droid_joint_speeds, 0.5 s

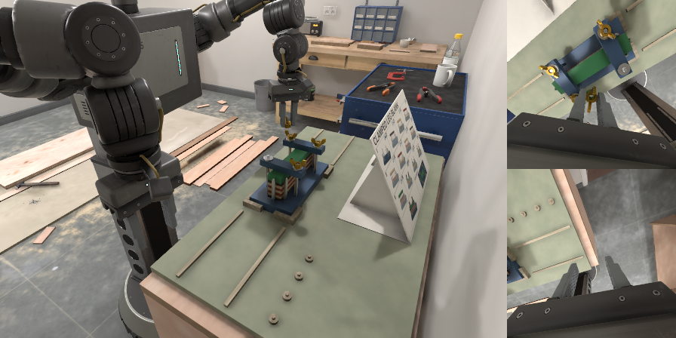R joints 127 55 -123 120 -78 17 -18, 440 -390 255, 0 0 -100, -20 -98 0, 50. L joints 118 19 -115 116 -65 17 -46, 462 141 240, 0 1 -100, -78 -62 -1, 20. Torso joints 779. Base. Camera 752 -627 600, -40 74 -54, 89 46 -2

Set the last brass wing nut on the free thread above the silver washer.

[0.00, 0.00, 0.00, 0.01, 0.00, 0.00, 0.01, 0.55, -0.20, -0.34, 0.01, -0.03, 0.08, -0.20, -0.37, 1.00, 0.000, 0.000, 0.000, 0.000]
